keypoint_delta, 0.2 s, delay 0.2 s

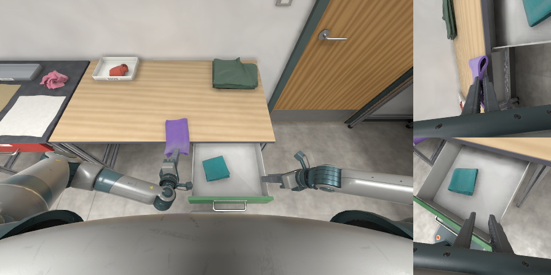R 275 749 221, -41 87 26, 89 32 33, 30. L -146 752 351, 4 41 91, 5 91 -41, 7. Base. Head 0 60. Camera 1610, 0 87 50, 100 0 0

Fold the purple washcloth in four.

R500500500 L499453513503542467502556473 B500500500
